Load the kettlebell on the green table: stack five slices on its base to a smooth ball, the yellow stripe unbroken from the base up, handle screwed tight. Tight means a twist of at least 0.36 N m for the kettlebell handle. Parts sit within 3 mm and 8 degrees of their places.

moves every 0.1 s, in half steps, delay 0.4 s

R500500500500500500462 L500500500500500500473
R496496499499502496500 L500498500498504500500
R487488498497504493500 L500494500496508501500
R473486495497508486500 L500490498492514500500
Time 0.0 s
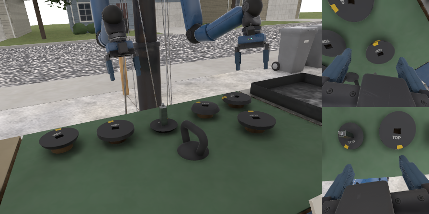C523 R465557449516595472411501454094e429528537 L589557463504598479581485444094e544527536

R457488490499514482500 L501488496488520500500
R448490485498518478500 L503486493486524501500
R444492482499520474500 L504488491484528501500
R443494480501520471500 L504492491484532501500
R446496482500520469500 L506494489484532501500
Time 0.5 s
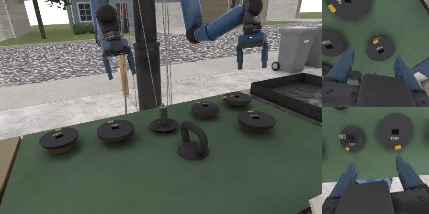C523 R461555448522593469409508458073e428528538 L589556462501597474576482438075e544527537

R448496483498520470500 L508494488482530499500
R450496483499520472500 L506494489482530499500
R452498485501518471500 L504496491482530499500
R454498482498518470500 L506496489480528500500
R454498482498518470500 L504496489479528498500
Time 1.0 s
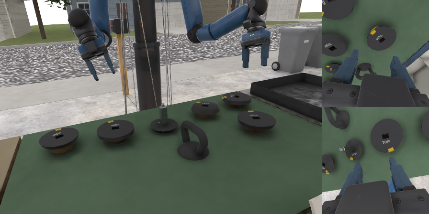C523 R445553443540584463409533476056e423529541 L591553459491591460556472422067e546527538

R456498482499518472500 L504498491479528498500
R456498482499518472500 L504498489477528498500
R456496484498518470500 L504498489477526496500
R456496484498518470500 L506496489475524497500
R456498482498520470500 L506496489475524497500
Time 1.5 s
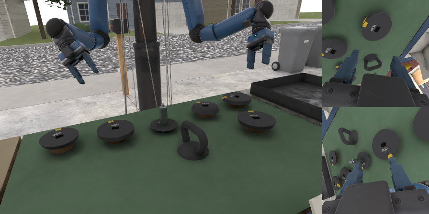C523 R432552439555570454419558491056e420529541 L592552456479583448532455417067e548526539

R454498482500518469500 L504498489475522495500
R454498482498518470500 L504498489473522495500
R452500481498518470500 L504498489473520495500
R452500481500518469500 L506498489471518495500
R449500479500518469500 L504498487471518495500
